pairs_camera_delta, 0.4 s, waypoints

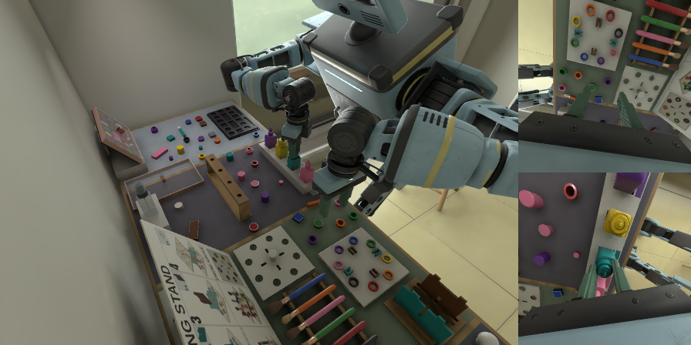R 117 -69 903, 3 73 69, 51 -60 61, 27. L 172 78 632, 3 73 68, -85 38 -36, 48. Base. Camera 666, -3 -73 -68

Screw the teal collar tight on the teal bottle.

R: position x=+0 y=+0 z=+0 rotation rx=+0.0 ry=-0.2 rz=-0.2 grip=+15 | L: position x=-1 y=+0 z=-1 rotation rx=-0.1 ry=+0.1 rz=-0.1 | base forward=+0 left=+0 turn_left=+0.0
